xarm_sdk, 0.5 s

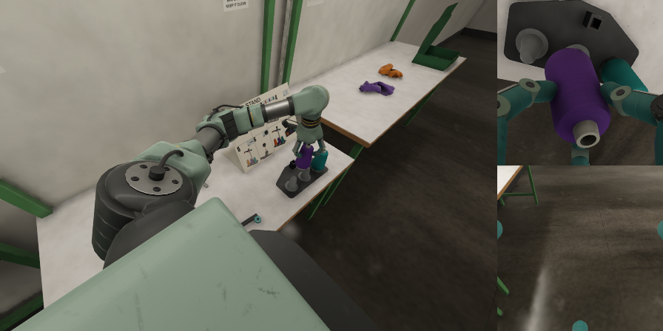R 461 -472 491, 94 -3 -34, -20 -86 -47, 142, tips 0 -82 147, 71 41 147, -71 41 147. L 577 302 192, 19 -4 -98, 65 76 10, 43, tips 0 28 146, 27 -16 146, -25 -15 146. Base. Head 50 50. Camera 75 58 711, 41 49 -77, 77 -64 0
right.set_servo_cartesian([461.3, -472.0, 490.8, -126.2, -54.4, -61.4])
right.set_gripper_position(850)
right.move_thumb(0.0, -81.9, 146.7)
right.move_index(70.7, 40.8, 146.7)
right.move_middle(-70.7, 40.8, 146.7)
left.set_servo_cartesian([577.1, 302.3, 192.4, 174.5, 9.9, 138.4])
left.set_gripper_position(259)
left.move_thumb(0.0, 28.5, 146.3)
left.move_index(26.8, -15.9, 146.4)
left.move_middle(-25.3, -14.7, 145.9)
base.move(0.0, 0.0, 0.0)
head.move(50.0, 50.0)

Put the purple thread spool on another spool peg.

right.set_servo_cartesian([460.7, -472.1, 491.0, -126.3, -54.4, -61.3])
right.move_thumb(0.0, -81.8, 146.7)
right.move_index(70.7, 40.8, 146.8)
left.set_servo_cartesian([603.0, 284.5, 186.0, 174.3, 9.9, 134.4])
left.set_gripper_position(170)
left.move_thumb(1.0, 13.5, 141.1)
left.move_index(5.8, -2.9, 137.4)
left.move_middle(-9.0, -4.9, 138.9)
base.move(-0.1, 0.0, 0.0)
